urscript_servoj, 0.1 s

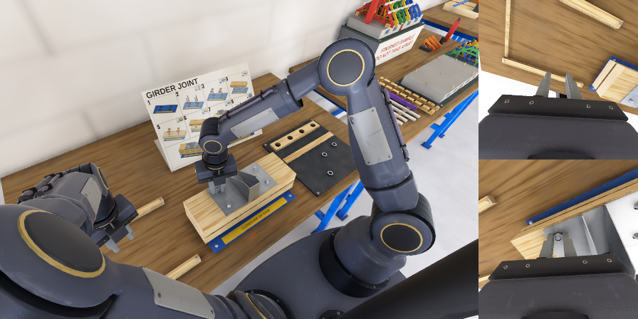R joints -26 51 11 93 -32 53 -110, 433 44 109, 0 0 -100, -23 -97 0, 18. L joints 13 12 -1 114 -25 52 21, 376 326 171, 0 0 -100, 35 -94 0, 29. Torso joints 581. Base. Camera 33 234 760, 54 -36 -76, -52 -85 3
servoj([-0.4528, 0.8897, 0.1917, 1.6271, -0.5596, 0.9184, -1.9132]) # right
rq_move(213) # right
servoj([0.2263, 0.2094, -0.0196, 1.9834, -0.4280, 0.9066, 0.3665]) # left
rq_move(188) # left
set_torso([0.581])
set_base([0.000, 0.000, 0.0000])

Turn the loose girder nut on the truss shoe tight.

servoj([-0.5412, 0.8828, 0.0653, 1.6281, -0.4451, 0.8803, -1.5228]) # right
rq_move(255) # right
servoj([0.2266, 0.2101, -0.0197, 1.9835, -0.4279, 0.9056, 0.3663]) # left
set_base([0.000, 0.000, 0.0001])
